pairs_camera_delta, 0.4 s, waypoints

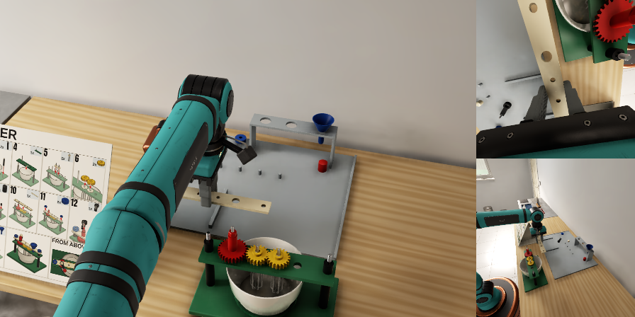R -58 72 1173, -1 78 63, -26 61 -75, 29. Base. Camera 1801, 0 -78 -62

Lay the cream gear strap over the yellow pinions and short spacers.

position x=+108 y=+30 z=-142 rotation rx=-0.4 ry=-0.4 rz=-0.9 grip=-29 | base forward=+0 left=+0 turn_left=+0.0
